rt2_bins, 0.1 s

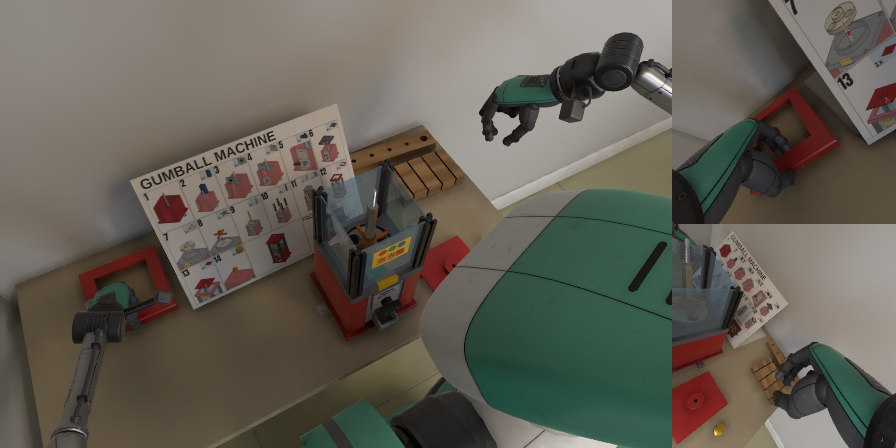R 426 -302 315, 1 2 -100, 91 42 2, 14, tips 15 32 124, 23 61 126, 6 61 125, -10 40 66, -21 39 60. L 586 410 20, 0 0 -100, -100 3 0, 22, tips 15 -29 124, 24 -65 125, 6 -65 125, -10 -40 64, -21 -39 58. Base. Camera 58 255 925, 48 -29 -83, -50 -86 1

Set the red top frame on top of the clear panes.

0 128 128 128 128 128 128 217 128 128 128 128 128 128 128 128 128 128 128 128 128 128 128 128 128 129 128 128 128 238 128 128 128 128 128 128 128 128 128 128 128 127 128 128 128 128 128 128
